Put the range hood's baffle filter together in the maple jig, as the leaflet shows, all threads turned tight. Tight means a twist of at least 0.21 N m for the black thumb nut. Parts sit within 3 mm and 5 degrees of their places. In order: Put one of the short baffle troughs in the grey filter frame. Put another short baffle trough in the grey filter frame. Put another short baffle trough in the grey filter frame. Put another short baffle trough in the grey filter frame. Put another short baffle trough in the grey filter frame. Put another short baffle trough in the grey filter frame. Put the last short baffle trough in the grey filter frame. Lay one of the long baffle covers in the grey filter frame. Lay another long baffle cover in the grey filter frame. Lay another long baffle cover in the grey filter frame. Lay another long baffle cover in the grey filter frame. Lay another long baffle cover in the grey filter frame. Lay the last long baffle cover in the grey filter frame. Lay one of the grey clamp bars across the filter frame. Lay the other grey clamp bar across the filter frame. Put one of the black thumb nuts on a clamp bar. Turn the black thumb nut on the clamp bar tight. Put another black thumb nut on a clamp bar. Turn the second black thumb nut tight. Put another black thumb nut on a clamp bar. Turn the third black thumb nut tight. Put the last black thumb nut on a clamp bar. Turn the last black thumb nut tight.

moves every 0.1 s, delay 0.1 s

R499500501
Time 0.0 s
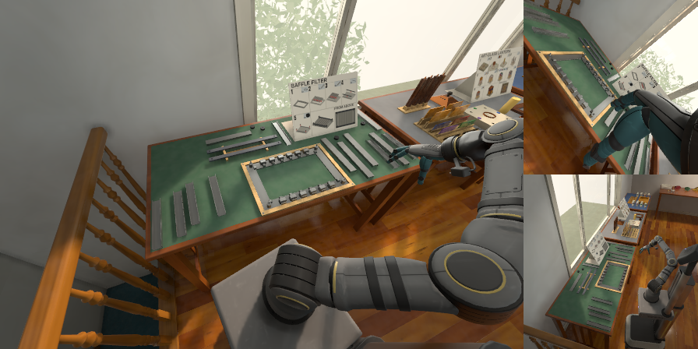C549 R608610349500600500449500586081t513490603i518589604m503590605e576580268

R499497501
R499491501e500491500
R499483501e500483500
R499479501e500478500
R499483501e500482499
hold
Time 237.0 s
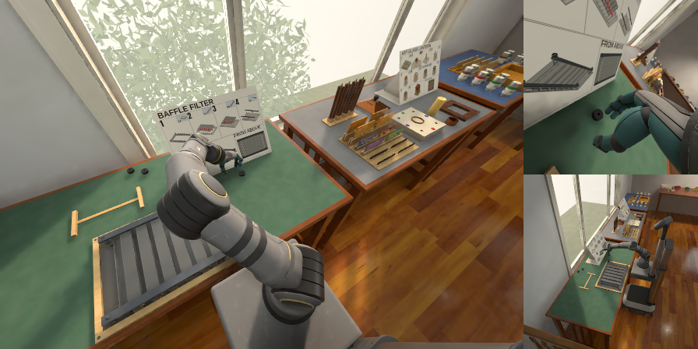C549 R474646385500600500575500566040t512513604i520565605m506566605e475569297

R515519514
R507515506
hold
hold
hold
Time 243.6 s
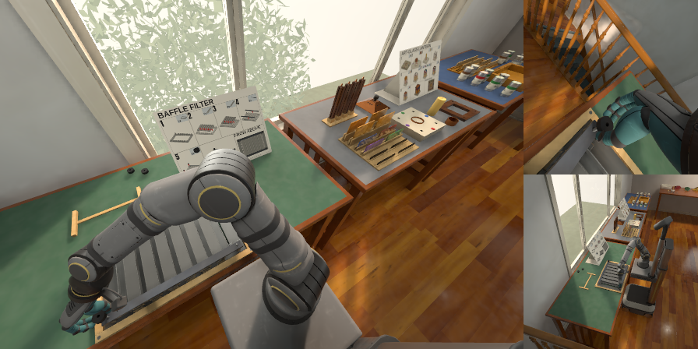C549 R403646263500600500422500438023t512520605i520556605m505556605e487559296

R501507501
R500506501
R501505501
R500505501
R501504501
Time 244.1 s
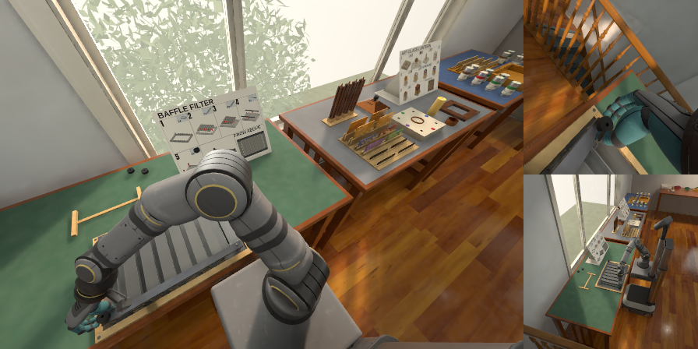C549 R403649263500600500422500438023t512520605i520556605m505556605e486560297

hold
hold
hold
R501500501500506500500
R501500501500513500500
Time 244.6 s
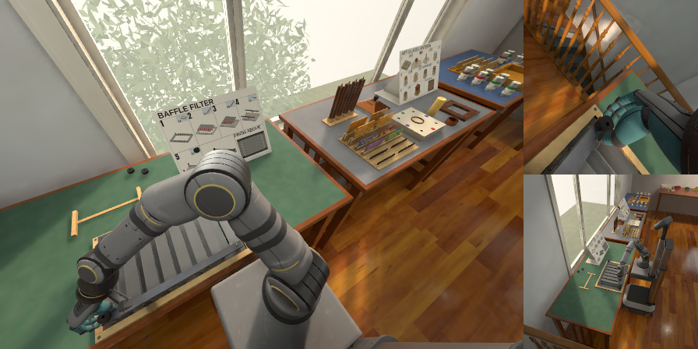C549 R403651263500600500421500439023t512520605i520556605m505556605e486560297

R501500500500524499500
R501500501500533500500
R501499501500537500500
R500498501500537501500
R500497501500536501500m500499500e511494441
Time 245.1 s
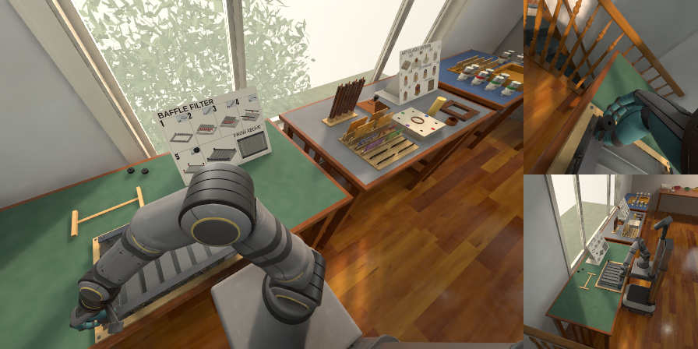C549 R403651263501600500405501470023t512521605i520556605m506557605e488556286

R500497502500535501500
R500496502500533501500
R500496502500527501500t501499500i499500501m500499500
R500496502501520501500t500496500i499504501m500503500
R500497502501512501500t500494500i500506500m500505500
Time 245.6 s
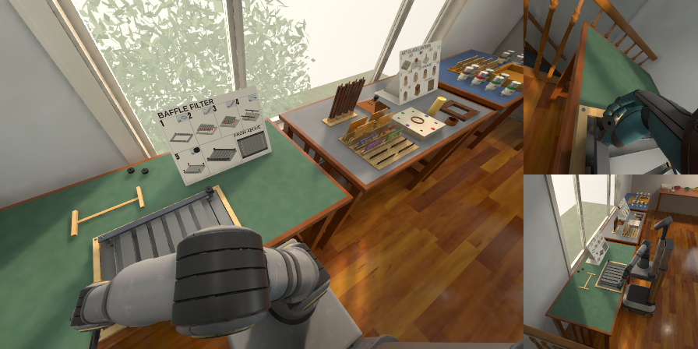C549 R404651263501600499401501515026t513520605i520558606m506559606e492556262

Ri500506500m500505500
hold
Ri500501500
hold
hold
R492498496500496500500
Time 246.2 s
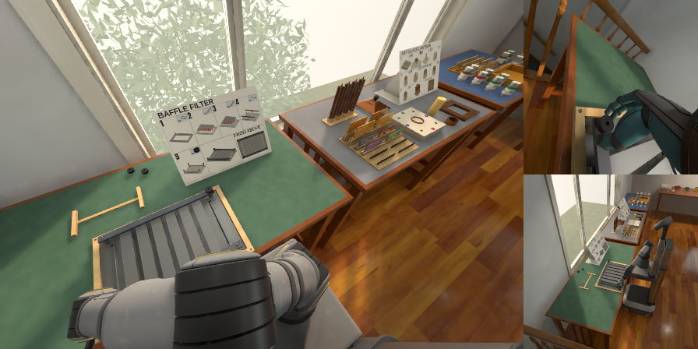C549 R403650263500600500402500520035t512515605i520563606m506564606e493557259

R484497491500492500500
R480497490500489500500
R480498492500488500500
R481499498499487500500
R482499504499487500500t500506499
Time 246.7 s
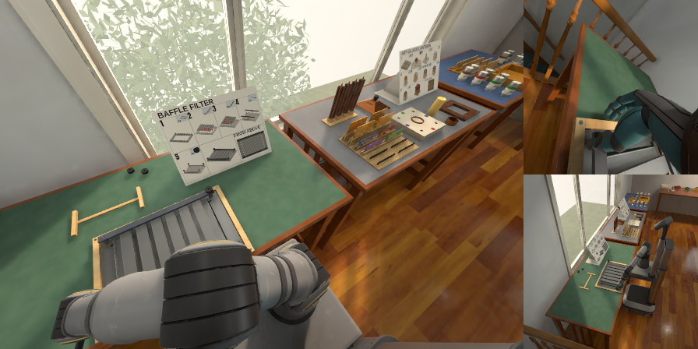C549 R397650260500600501400500509041t513510605i520563606m506564606e488558262

R486499511499487501500t499508499
R491499515500487501500t497508499
R499499518500487501500t494507499
R506500518500487500500t492502499
R513500513500487500500t491498500
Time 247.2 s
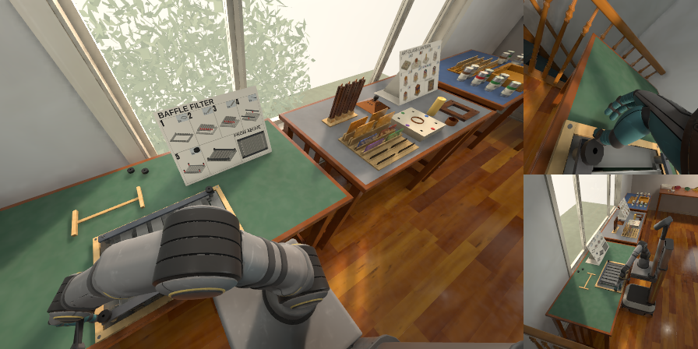C549 R393650263500600500400500492028t517522603i520563606m506564606e484558272

R517500507500487500500t493494501
R519500499500487500500t495491501
R519500493500486500500t499489501
R516500487499487500500t502489501
R511500482499487500500t504491501
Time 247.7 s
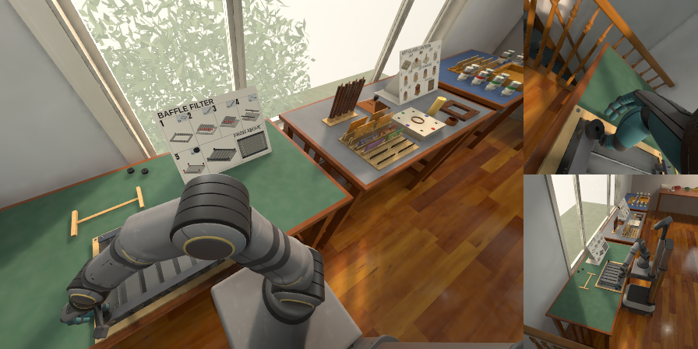C549 R399650264500600501403500475033t506517603i520563606m506564606e486557282

R504500480499487500500t507495501
R497500480500487500500t508499501
R490499485500487500500t507502501
R486499490500487500500t504504501
R485500498500487500500t502506500
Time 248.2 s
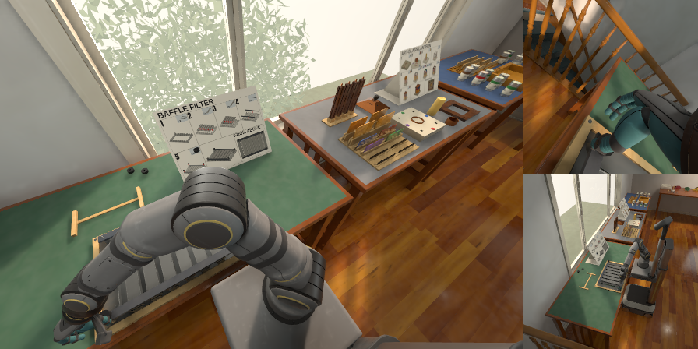C549 R398650257500600501410500456042t515509605i520563606m506564606e484559287

R486500504500487500500t499506500
R489500510500488500500t497507500
R493499516500488500500t494506500
R499500519500487500500t492503500
R506500519499487500500t491499500
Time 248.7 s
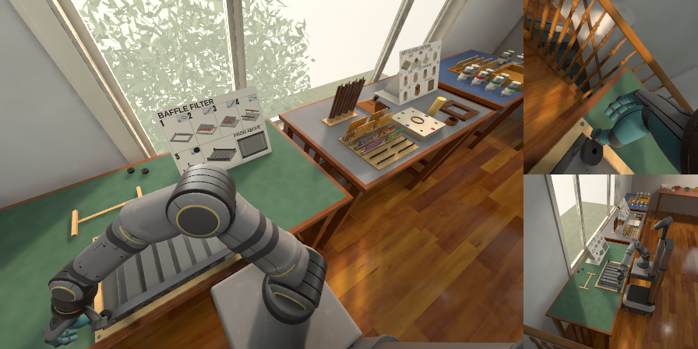C549 R395650259500600501419501442028t519523604i520563606m506564606e480563294

R514501515499487500500t490494500
R519501509499487500500t493489500
R521501501500487500500t497487501
R521501494500487500500t501488501
R517500487500487500500t504491501
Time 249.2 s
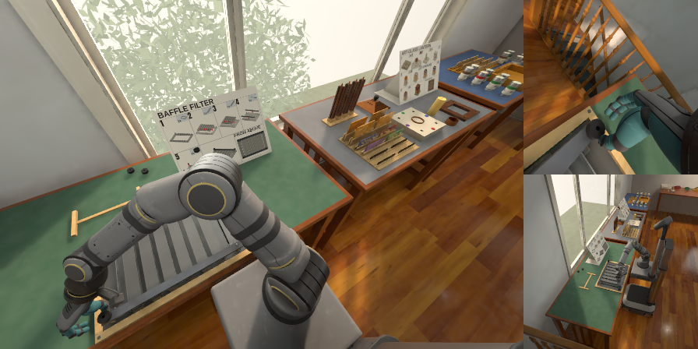C549 R400650262500600500430500428036t505514604i520563606m506564606e482564300

R513500482500487500500t506495500
R505500481500487500500t507499500
R499500481500487499500t508503500
R492499485500487500500t506507501
R488499489500487500500t504510501
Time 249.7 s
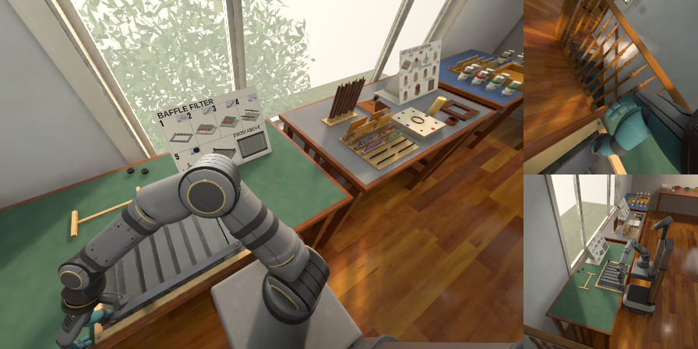C549 R402650256500600501443500418046t513505604i520563606m506564606e481566301

R485499497500487500500t500511500
R485500504500487500500t497511500
R488501512500488500500t494508499
R494501517500487500500t493503500
R502501519500487500500t492499500
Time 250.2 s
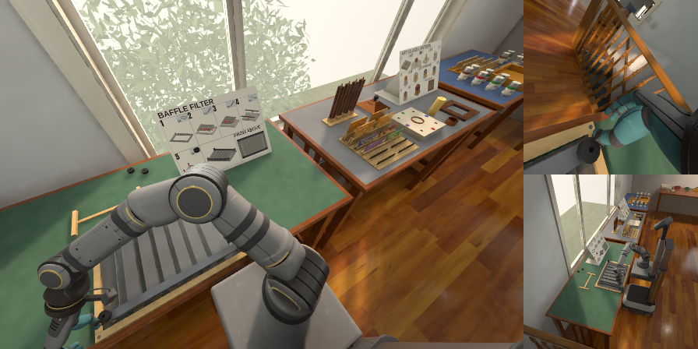C549 R397650255500600501457500410029t518522604i520563606m506564606e475572302

R508501519500487500500t493495501
R515501515500487500500t495491501
R519501510500487500500t498488501
R522501503500487500500t502487501
R522501495500487499500t506489501
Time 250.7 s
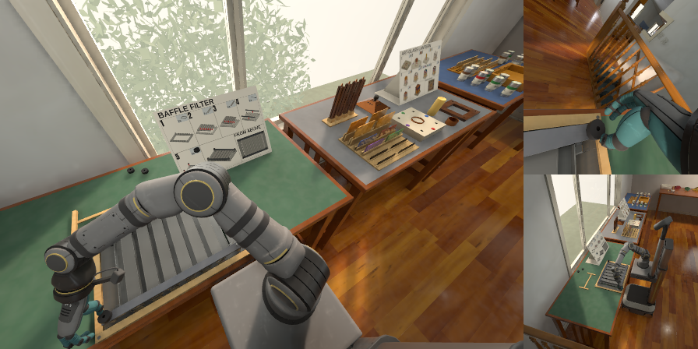C549 R402650260499600500476500403036t504515603i520563606m506564606e476574307

R519500489500488499500t509494501
R513500484500488499500t509499501
R506500482500487500500t507504501
R499500482500487500500t505507501
R493499486500487500500t502510500
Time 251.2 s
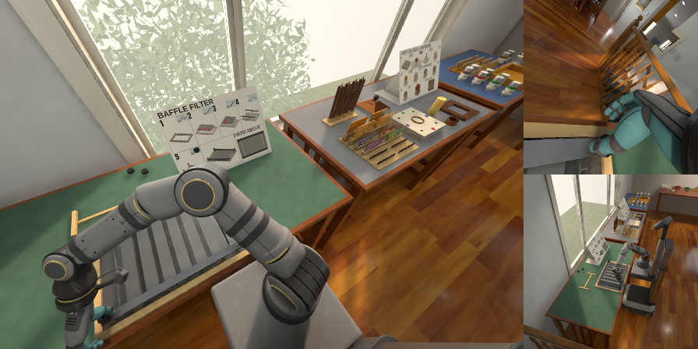C549 R406650255500600500493500400045t517506605i520563606m506564606e474575306

R488500491500487500500t499511500
R485500498500487500500t496510499
R485501506500487500500t492507499
R489501513500487500500
R495501519500487500500t491497500
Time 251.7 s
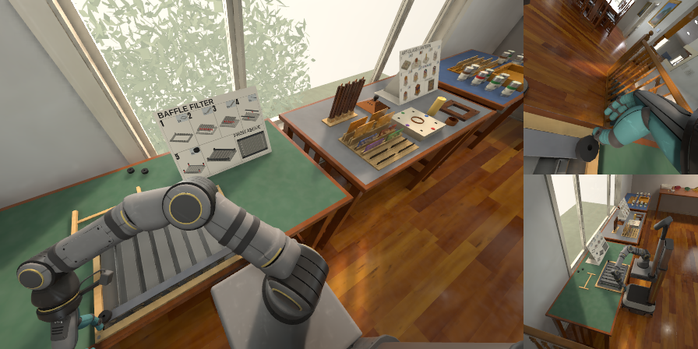C549 R401650254500600500510500401027t518523603i520563606m506564606e467582303

R501501522500487500500t491494501
R506501523500487500500t495495502i500496500m500496500
R507502523501488500500t500496503i500494500m500494500
R508503521501488500500t503495504i500494500m500494500
R507503517t505493504i500494499m500494499
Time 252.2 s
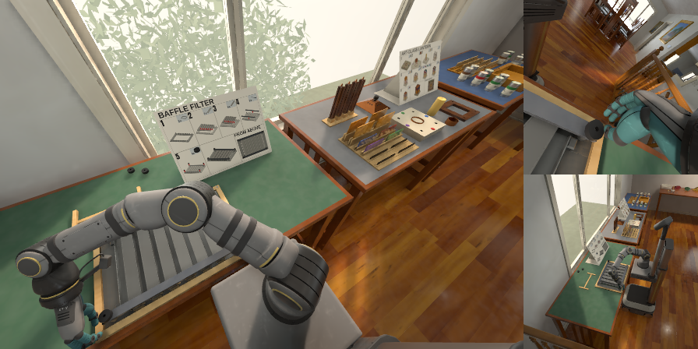C549 R402650260499600500527500404007t506538600i520558606m506558606e467585304

Rt506492505i500494500m500494500
Rt507492505i500495500m500494500
Ri500495500m500495500
R503503507501500499500t508492506i500494500m500494500
Rt508492506i500495500m500494500
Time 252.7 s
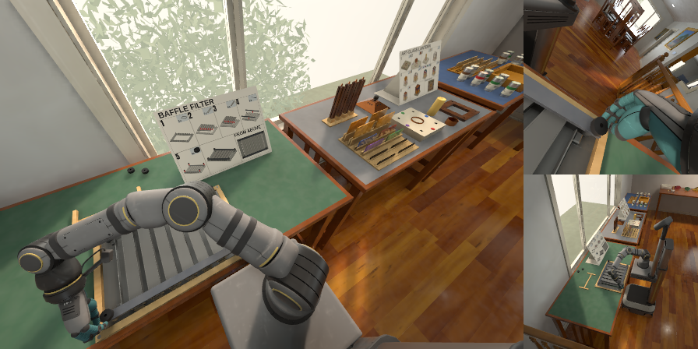C549 R403650262499600500531500405000t504544599i520551606m506552606e467585304

Rt509493505i500500499m500493499
Rt507485504i499498499m499499498
Rt508475504i499504499m499505498
Rt509468504i500510499m500510499
Rt511457503i499517499m500514499
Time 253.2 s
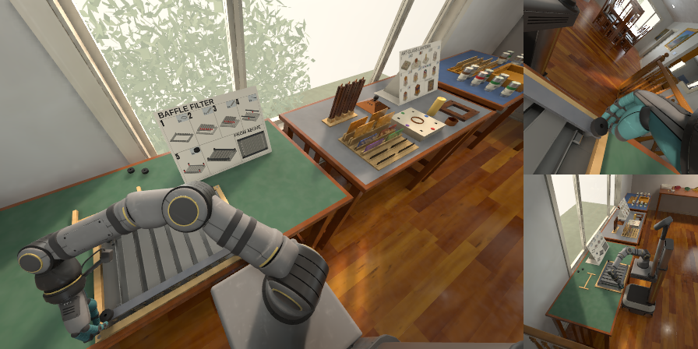C549 R403650262499600500532500405002t504540598i520554605m505555605e466585304

Rt512454502i500512500
Rt517461501m500507500
Rt510489500
R500498500t501510502
R500496500t495516502
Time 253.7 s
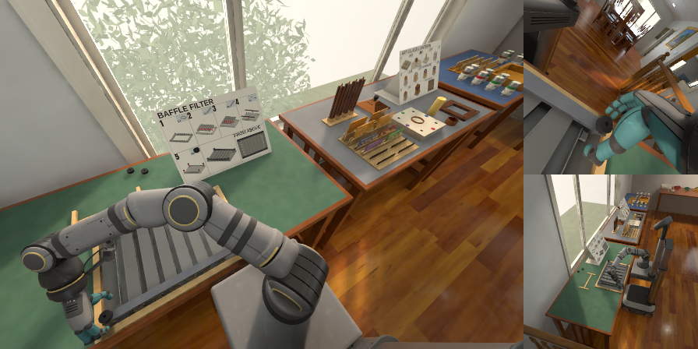C549 R403651263500600500531500405053t518501603i520566605m506566605e466585304

R500494500
R501492501
R502493503
R502495506500500499500
hold
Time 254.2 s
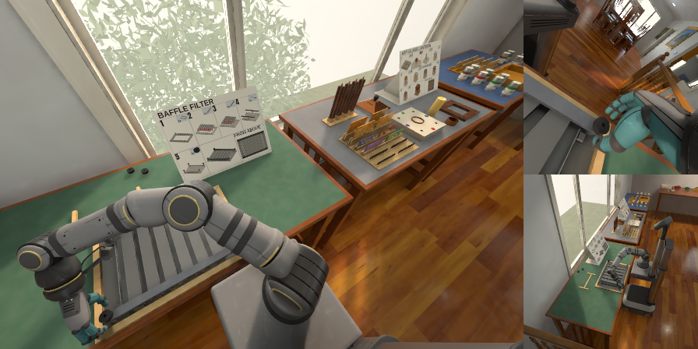C549 R403649263500600501531501405041t513512604i520566605m506566605e467585304

hold
R501499502
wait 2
R501501499
R501502498500499501500t499502501i500498501m500498500
R501504498t499504500i500498500m500498499
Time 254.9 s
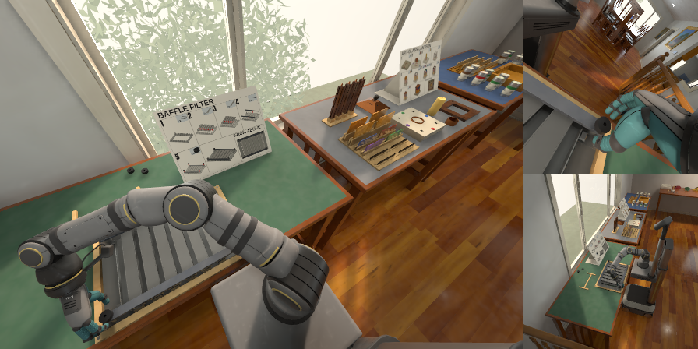C549 R404649264501600501531500405041t513512604i520566605m506566605e467585304

R501505499t499501500m500498500
R501505500t500504500i500494500m500495500
R501504501t500504500i500495500
Ri500495500m500495500
R501501501t500504500i500495500m500495500
